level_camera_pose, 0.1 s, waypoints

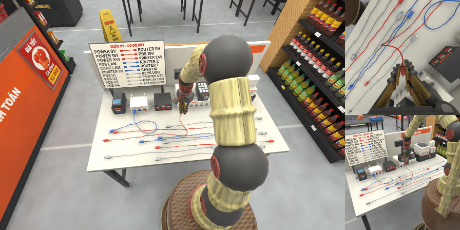R 74 776 582, 1 100 0, -76 0 65, 12. Base. Camera 1734, 0 82 58, 100 0 0
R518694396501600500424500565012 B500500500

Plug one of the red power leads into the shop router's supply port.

R475699398500600500403500523000 B501500500
